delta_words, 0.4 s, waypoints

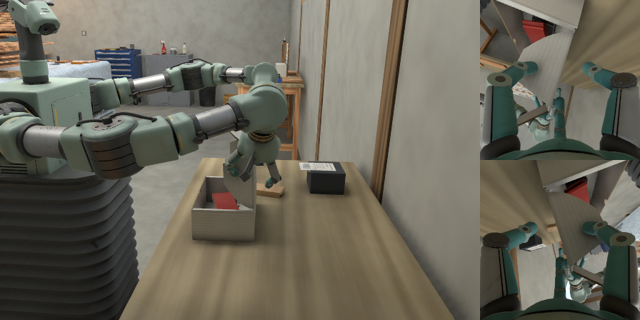R 39 314 880, -4 76 64, -64 -51 57, 80, tips 0 -48 147, 42 23 146, -42 24 146. L 51 314 1081, -12 77 -63, 70 52 49, 80, tips 0 48 147, 42 -23 147, -42 -24 147. Base. Camera 503, 0 31 95, 100 -1 0

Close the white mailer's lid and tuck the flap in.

R left 16 down 5 away 6 tipnear 1 ccw 5 tipright 5 close 1t500500500i498502500m500500501 L left 17 down 5 near 5 tipaway 1 cw 6 tipright 5 close 1t500500500i498498500m500500500 B500500500
